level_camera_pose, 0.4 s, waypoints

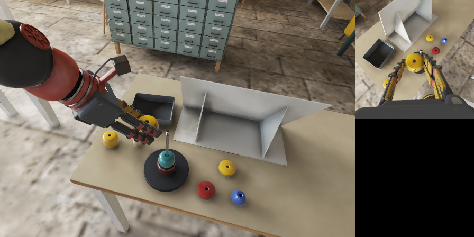R -57 369 302, 51 81 28, 49 -1 -87, 54. Camera 604, 5 74 67, 100 -6 0
R486592326551581528549499413054

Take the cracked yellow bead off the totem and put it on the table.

R467628326547582533558499419045
